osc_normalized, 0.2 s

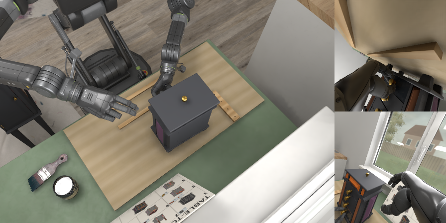R 619 -190 1088, 35 50 -79, 79 29 53, 60, tips 15 9 125, 24 84 125, 7 84 126, -10 40 66, -22 39 59. L 610 -10 849, 96 -27 2, 21 79 58, 11, tips 15 -34 124, 24 -60 125, 6 -60 125, -10 -40 63, -21 -39 57. Base. Camera 1002 -327 1887, -34 26 -90, 59 80 1

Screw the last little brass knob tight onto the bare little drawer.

[0.000, 0.000, 0.000, 0.000, 0.000, 0.000, -0.26, 0.000, 0.000, 0.000, 0.000, 0.000, 0.000, 0.000, 0.000, 0.000, 0.000, 0.000, 0.000, 0.000, 0.000, 0.000, -0.003, -0.006, 0.000, 0.433, -0.028, -0.014, 1.00, 0.000, 0.000, 0.000, 0.000, 0.000, 0.000, 0.000, 0.000, 0.000, 0.000, 0.000, -0.008, 0.005, -0.006, -0.009, 0.000, 0.000, 0.000]
